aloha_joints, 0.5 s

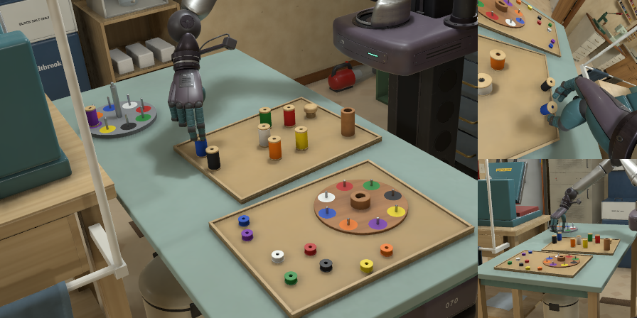R joints 46 61 50 91 -11 32 -70, 583 -3 854, 0 0 -100, 50 86 0, 36, tips 15 21 124, 24 72 125, 6 72 125, -10 41 65, -21 39 59. Torso joints 676. Base. Camera 1058 1156 1501, -38 -77 -51, -87 49 -10
[0.802, 1.065, 0.871, 1.587, -0.193, 0.553, -1.223, 0.38, 0.015, 0.021, 0.124, 0.024, 0.072, 0.125, 0.006, 0.072, 0.125, -0.010, 0.041, 0.065, -0.021, 0.039, 0.059, 0.676, 0.000, 0.000, 0.000]

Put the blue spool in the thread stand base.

[0.790, 1.108, 0.852, 1.576, -0.206, 0.524, -1.238, 0.24, 0.015, 0.028, 0.124, 0.024, 0.064, 0.125, 0.006, 0.065, 0.125, -0.010, 0.041, 0.066, -0.021, 0.039, 0.059, 0.676, 0.000, 0.000, 0.000]
